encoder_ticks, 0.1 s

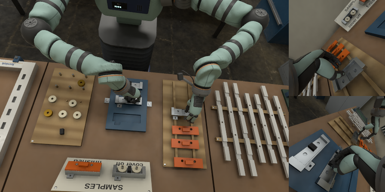R joints 94 33 -71 82 116 -76 1, 523 44 30, 0 -19 -98, 5 98 -19, 8, tips 13 30 104, 20 50 105, 5 51 105. L joints 82 80 -71 110 81 -69 79, 578 281 53, 0 -1 -100, -100 -1 0, 17, tips 13 -25 105, 20 -54 105, 6 -54 106. Torso joints 176. Camera 816 52 677, -44 8 -90, -5 99 11
3117,2419,1237,2986,3363,1181,2062,8,13,30,104,20,50,105,5,51,105,2985,2963,1238,3296,2971,1261,2942,17,13,-25,105,20,-54,105,6,-54,106,176

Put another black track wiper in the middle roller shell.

3111,2419,1242,2987,3361,1188,2057,0,14,37,102,20,47,104,5,49,104,2985,2962,1238,3296,2971,1261,2943,17,13,-24,105,20,-54,105,6,-55,106,176
